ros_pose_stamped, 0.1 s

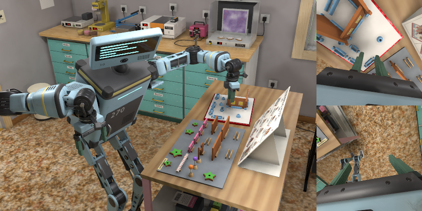R 329 -375 260, 0 0 -100, 0 -100 0, 110. L 446 533 122, 0 0 -100, 77 -64 0, 32. Base. Camera 1237 -962 1012, -59 64 -49, 75 66 -4
right_pose: {position: {x: 0.3285, y: -0.3750, z: 0.2604}, orientation: {x: 1.000, y: 0.000, z: 0.000, w: 0.000}}
right_gripper: {position: 0.1100}
left_pose: {position: {x: 0.4459, y: 0.5325, z: 0.1220}, orientation: {x: -0.905, y: -0.425, z: 0.000, w: 0.000}}
left_gripper: {position: 0.0323}
base: {forward: 0.0000, left: 0.0000, turn_left: 0.000}

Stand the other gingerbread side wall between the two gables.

right_pose: {position: {x: 0.3284, y: -0.3750, z: 0.2608}, orientation: {x: 1.000, y: 0.000, z: 0.000, w: 0.000}}
left_pose: {position: {x: 0.4499, y: 0.4810, z: 0.1218}, orientation: {x: -0.840, y: -0.543, z: 0.000, w: 0.000}}
